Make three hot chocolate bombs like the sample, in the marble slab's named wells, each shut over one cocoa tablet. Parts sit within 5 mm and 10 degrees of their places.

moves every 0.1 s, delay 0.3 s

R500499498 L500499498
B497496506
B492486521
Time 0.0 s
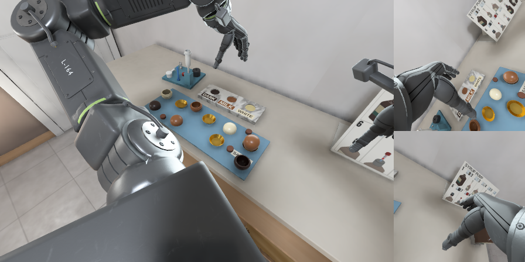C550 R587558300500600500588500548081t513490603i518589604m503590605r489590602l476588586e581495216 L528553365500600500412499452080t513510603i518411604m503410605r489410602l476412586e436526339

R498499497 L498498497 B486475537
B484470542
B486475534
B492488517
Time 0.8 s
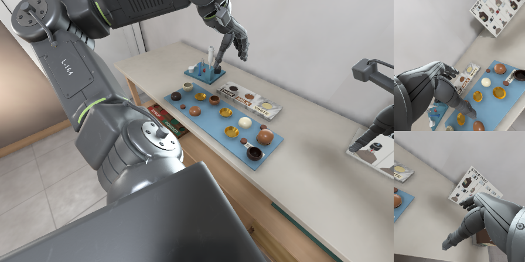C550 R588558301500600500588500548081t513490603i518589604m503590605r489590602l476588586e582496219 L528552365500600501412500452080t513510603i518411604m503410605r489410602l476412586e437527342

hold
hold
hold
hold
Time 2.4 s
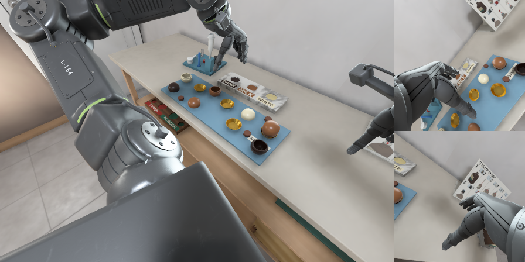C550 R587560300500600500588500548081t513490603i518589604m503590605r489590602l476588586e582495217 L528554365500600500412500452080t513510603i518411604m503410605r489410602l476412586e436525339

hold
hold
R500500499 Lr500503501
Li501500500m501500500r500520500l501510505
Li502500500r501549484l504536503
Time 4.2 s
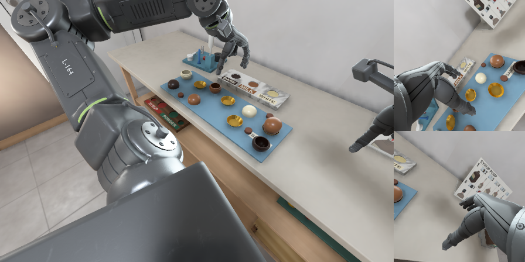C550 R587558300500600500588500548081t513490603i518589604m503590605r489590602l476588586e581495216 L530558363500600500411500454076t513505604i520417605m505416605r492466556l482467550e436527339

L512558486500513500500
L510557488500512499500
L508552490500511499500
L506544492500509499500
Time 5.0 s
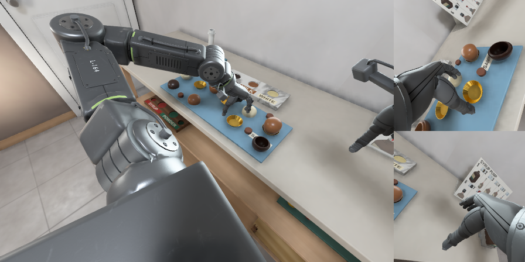C550 R587558300500600500588500548081t513490603i518589604m503590605r489590602l476588586e581495216 L538594355500600500403500477074t513504604i520417605m505417605r492466555l482467550e442535346

hold
hold
hold
hold
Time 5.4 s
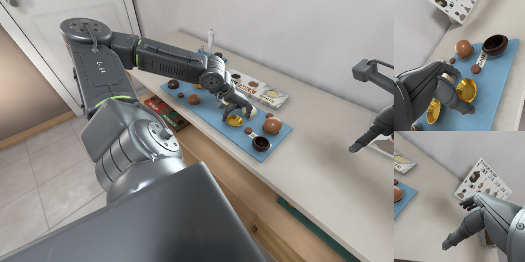C550 R587558300500600500588500548081t513490603i518589604m503590605r489590602l476588586e581495216 L539600355500600500402500480074t513504604i520417605m505417605r492466555l482467550e443537348

L499498498
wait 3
L500506499
L500513500
L500515500
L500513500
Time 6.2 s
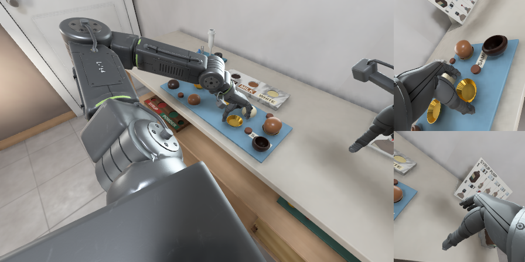C550 R587558300500600500588500548081t513490603i518589604m503590605r489590602l476588586e581495216 L538599355500600500402500480074t513504604i520417605m505417605r492466555l482467550e443536347

hold
hold
hold
hold
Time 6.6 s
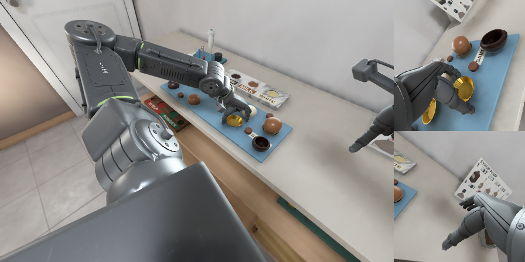C550 R587558300500600500588500548081t513490603i518589604m503590605r489590602l476588586e581495216 L539604355500600500402500480074t513504604i520417605m505417605r492466555l482467550e444538348

Lt500494500i500505500m500506500
Lt500488500i500511500m500511500
Li500511500m500512500
Lt500495500i500502500m500502500
Lt500495500i500502500m500503500r500500498l501499498
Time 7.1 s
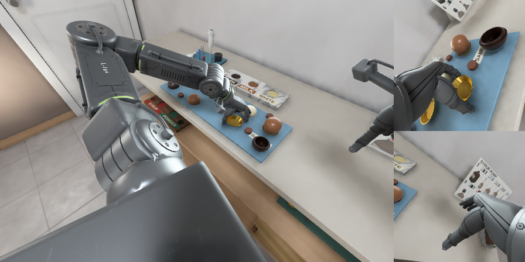C550 R587558300500600500588500548081t513490603i518589604m503590605r489590602l476588586e581495216 L539605355500600500402500480068t513501605i520420605m505420605r492466555l482467550e445538348

Lt500495500i500502500m500502500
L499496499m500503500r500500497
L500488499t500496500i500503500l500500498
L501477500500498500500t500496500i500503500m500502500r500499498
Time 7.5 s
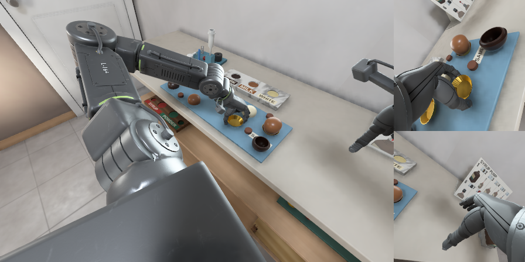C550 R587558300500600500588500548081t513490603i518589604m503590605r489590602l476588586e581495216 L539605355500600500402500480052t513492605i520427605m505427605r492466554l482467549e445538348

L504465502500494500500
L512461509500489500500i500503500m500502500
L523463519500484500500t500496500m500502500
L534471528500481500500
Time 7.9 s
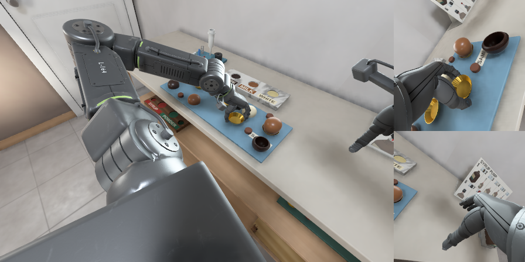C550 R587558300500600500588500548081t513490603i518589604m503590605r489590602l476588586e581495216 L539600355500600500402500479049t513491605i520428605m505429605r492466552l482467547e444537348

L541481534500479500500
L544490537500479500500
L545496538501478500500t501497500e559552516
L545499537501478500500e562533512
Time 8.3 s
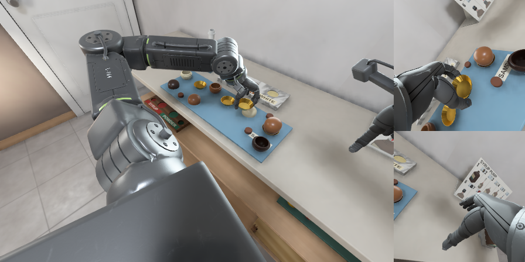C550 R587558301500600500588500548081t513490603i518589604m503590605r489590602l476588586e581495216 L547589362500600500408500461049t513491605i520429605m505430605r492466551l482467546e449543352

L546499537501478500500m500501500e560515509
L547499537502479500500r500500501l500500501e559504506
L547499538502479500500e558495503
L545500537502479500500e556489500
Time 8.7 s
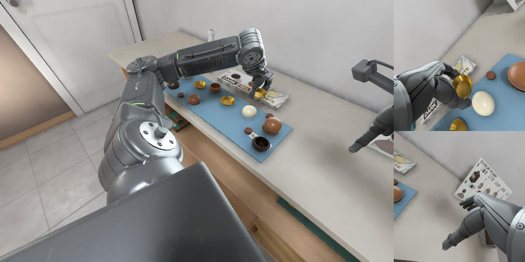C550 R587558300500600500588500548081t513490603i518589604m503590605r489590602l476588586e581495216 L562587375500600498420499439049t513491605i520429605m505430605r492466551l482467546e467561358

L544501537502479500500i499502500e556483497
L539503533502482500500e551483494
L531506526502486499500e542484494
L520506518502490499500e527491494
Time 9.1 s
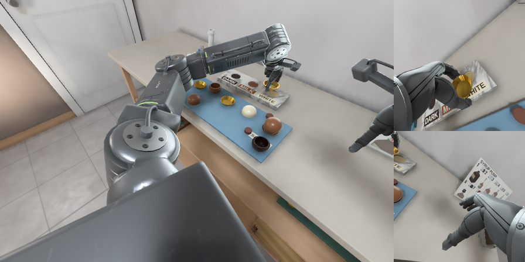C550 R587558300500600500588500548081t513490603i518589604m503590605r489590602l476588586e581495216 L577588388499600498438498422049t513491605i520429605m505430605r492466552l482467547e487561359

L510504510t500496500i500503500e516494497
Lr500500499e507500498
Ll500500499
hold
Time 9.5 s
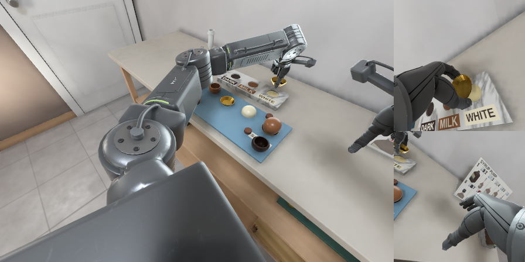C550 R587559300500600500588500548081t513490603i518589604m503590605r489590602l476588586e581495216 L587590397500600499451499413049t513491605i520429605m505430605r492466552l482467547e502556358

Lt500497500i500502500
L499501499l501500500
L498511498501500500500t500498500r500500501l501500501
L497521498
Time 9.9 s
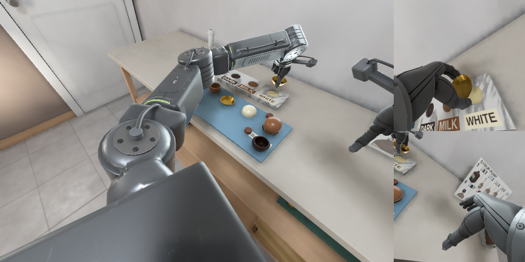C550 R587558300500600500588500548081t513490603i518589604m503590605r489590602l476588586e581495216 L588590398500600499452500412049t513491605i520429605m505430605r492466551l482467546e503555357

L497527498
L498527498t500496500
L499521498
L500515499
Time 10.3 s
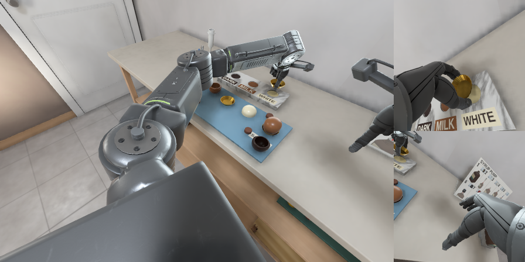C550 R587558300500600500588500548081t513490603i518589604m503590605r489590602l476588586e581495216 L587594398500600500452500412049t513491605i520429605m505430605r492466552l482467547e503556357

L500509499r500500499
Lt500497500
hold
hold
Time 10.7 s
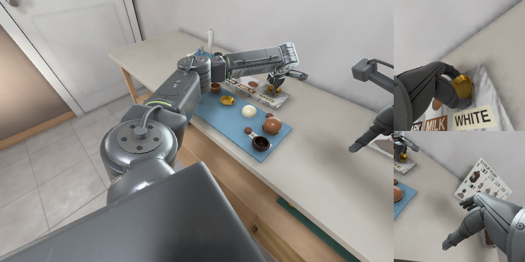C550 R587558300500600500588500548081t513490603i518589604m503590605r489590602l476588586e581495216 L587602398500600500452500412049t513491605i520429605m505430605r492466552l482467547e502560357

Lr500500501
hold
L500499499
hold
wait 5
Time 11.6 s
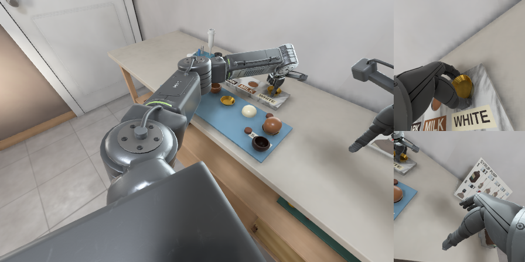C550 R587558300500600500588500548081t513490603i518589604m503590605r489590602l476588586e581495216 L587602398500600500452500412049t513491605i520429605m505430605r492466553l482467547e502560357

hold
Lt501498500i500501500
Lt500499500
Lt500501500i500499500m500499500
Lt500502500i500498500m500498500
Lt500502500i500497500m500497500
Lt500503500i500497500m500497500
Lt500506500i500494500m500492500
Lt500510500i500491500m500487500r500500502l500500501
Li500493500m500487500
Lm500490499l500500501
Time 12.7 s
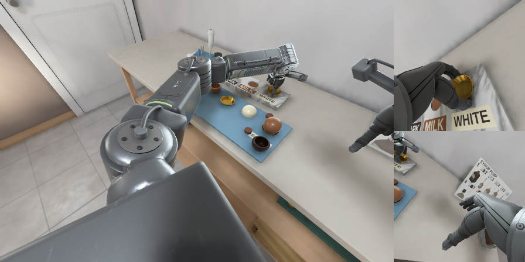C550 R587558300500600500588500548081t513490603i518589604m503590605r489590602l476588586e581495216 L587602398500600500452500412054t513494605i520426605m505428605r492466553l482467547e502560357

L499497499m500497499r500500501l500500501
L499492498m500502500l500500501
L497484497m500504501
L489474495r500500501l500500501
